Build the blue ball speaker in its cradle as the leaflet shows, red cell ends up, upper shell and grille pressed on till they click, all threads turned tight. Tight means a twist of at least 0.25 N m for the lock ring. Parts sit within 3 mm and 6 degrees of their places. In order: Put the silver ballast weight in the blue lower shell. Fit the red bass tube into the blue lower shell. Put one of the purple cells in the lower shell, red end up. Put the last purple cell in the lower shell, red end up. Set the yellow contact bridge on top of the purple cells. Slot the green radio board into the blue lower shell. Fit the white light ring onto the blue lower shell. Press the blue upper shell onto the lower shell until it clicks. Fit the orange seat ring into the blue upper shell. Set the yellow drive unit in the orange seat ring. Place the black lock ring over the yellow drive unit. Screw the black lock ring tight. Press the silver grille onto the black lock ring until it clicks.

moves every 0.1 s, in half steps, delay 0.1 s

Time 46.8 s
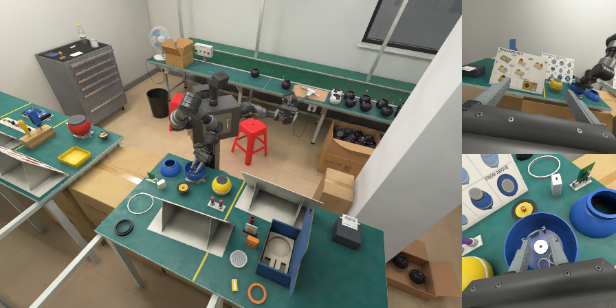C543 R457757494455574451426500567037e451659521 L596709563460507409408501540110e627762651

R537444460498482499500e483468537
R555466436496470499500e503482528
R567484425496464499500e511498509
R570492424494460498500
R565496428494458498503
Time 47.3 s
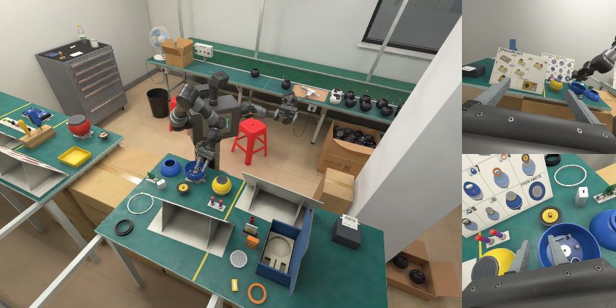C543 R470751480468573440413502549037e450655526 L596709563460507409408501540110e627762651

R559496433494456498500
R557496437496456499504
R557496440496458499500
R556498441494458498500e466526451
R555500443495458497500e455534441
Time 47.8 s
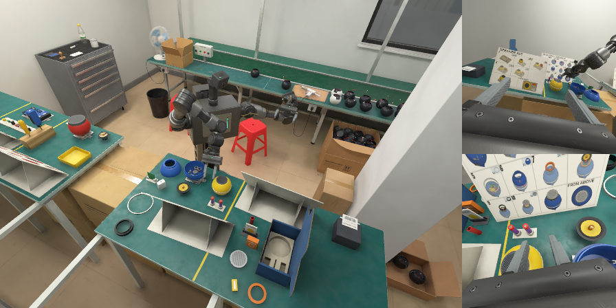C543 R484749465491571430401503516041e445660517 L596709563460507409408501540110e627762651

R553500446497458498503e446544433
R551500445497458498500e449542440
R552504448497456498500e448544441
R553506449497456498500e451544448
R555508453497458498500
